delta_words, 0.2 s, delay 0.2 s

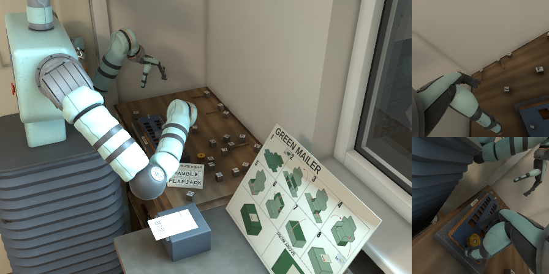R -123 866 1264, 0 100 0, -40 0 92, 31, tips 13 9 105, 13 68 106, 5 37 63. L -193 761 1537, 5 100 -7, -70 -2 -71, 81, tips 12 10 103, 20 -89 104, 5 -89 105. Base. Camera 933, 0 55 84, 100 0 0

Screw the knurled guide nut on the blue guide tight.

R right 0 ccw 1 close 2t500501500i500497500m500500499 L right 0 tipaway 0t500500500i500500500m500499500 B500500500
